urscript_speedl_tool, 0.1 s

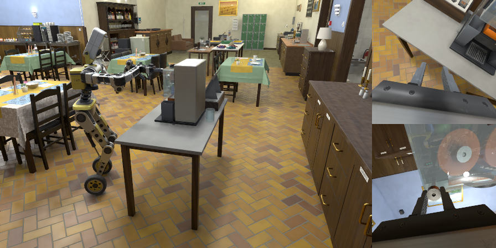R -204 402 2203, 96 0 -28, 28 3 96, 31. L -431 570 2642, 64 77 7, 11 0 -99, 39. Base. Camera 856, 0 38 93, 100 0 0

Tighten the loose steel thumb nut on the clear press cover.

speedl(in_tool([-0.001, -0.004, 0.000, -0.01, -0.01, 2.16]), a=5) # right
rq_move(255) # right
speedl(in_tool([0.000, 0.000, 0.000, 0.00, 0.00, 0.00]), a=5) # left
rq_move(164) # left
set_base([0.000, 0.000, 0.00])
